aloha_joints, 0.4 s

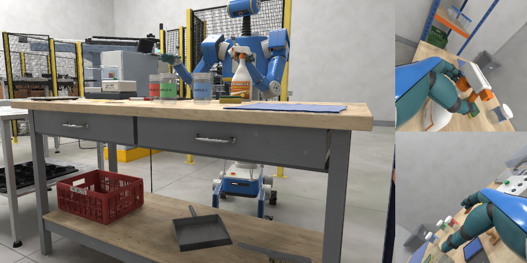R joints -33 38 43 138 -103 34 -107, 417 -398 1134, 71 70 -8, 70 -71 -2, 96, tips 15 -8 124, 21 103 125, 4 105 125. L joints 30 -1 -33 117 -48 -100 130, 593 56 1096, 94 -20 -28, -17 -97 15, 59, tips 13 -7 124, 21 -81 126, 4 -82 126. Torso joints 621. Base. Camera 2014 304 944, -94 -31 -15, -32 95 0
[0.529, -0.009, -0.581, 2.041, -0.841, -1.751, 2.270, 0.62, 0.013, -0.007, 0.124, 0.021, -0.081, 0.126, 0.004, -0.082, 0.126, -0.582, 0.658, 0.751, 2.414, -1.793, 0.592, -1.859, 1.00, 0.015, -0.008, 0.124, 0.021, 0.103, 0.125, 0.004, 0.105, 0.125, 0.621, 0.000, 0.000, 0.000]

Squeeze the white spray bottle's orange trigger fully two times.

[0.529, -0.019, -0.593, 2.045, -0.854, -1.764, 2.267, 1.00, 0.016, 0.010, 0.123, 0.021, -0.108, 0.123, 0.004, -0.101, 0.125, -0.617, 0.760, 0.825, 2.398, -1.789, 0.685, -1.850, 1.00, 0.015, -0.010, 0.124, 0.021, 0.103, 0.125, 0.004, 0.104, 0.125, 0.621, 0.000, 0.000, 0.000]
